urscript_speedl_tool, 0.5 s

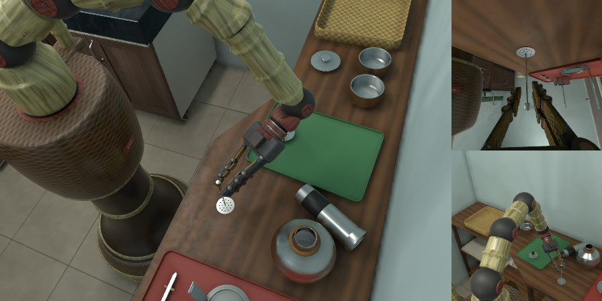R -106 817 415, -72 45 -53, 60 1 -80, 26. Base. Camera 930, -11 84 53, 99 13 0

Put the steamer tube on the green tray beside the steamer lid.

speedl(in_tool([0.027, 0.006, -0.082, 0.00, 0.04, 0.04]), a=5)
rq_move(205)
set_base([0.000, 0.000, 0.000])
